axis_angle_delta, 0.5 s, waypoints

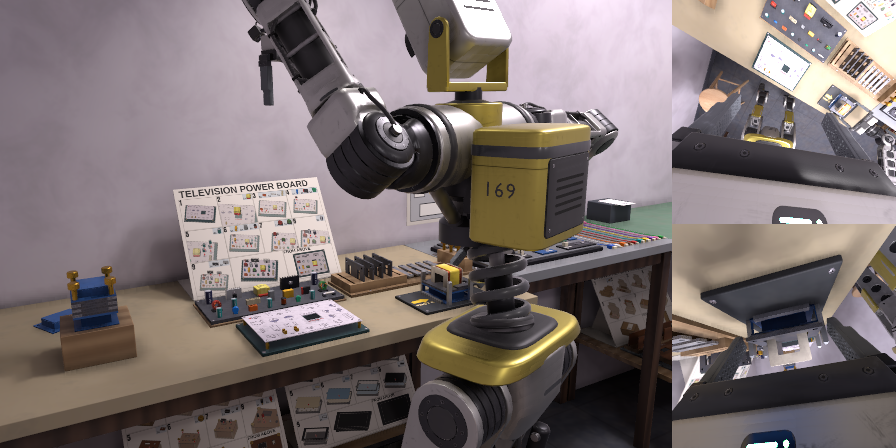R 280 -403 51, 25 71 -66, -95 33 0, 109. L 441 10 492, 0 0 -100, 0 -100 0, 110. Base. Camera -434 782 489, 68 -70 -22, -72 -70 -2

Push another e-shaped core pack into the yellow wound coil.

right position: -0.1 -0.3 -0.1; rotation: -0.92 0.38 0.05 10.0; gripper: 11.0
left position: 0.0 0.0 0.0
base: 0.0 0.0 0.0
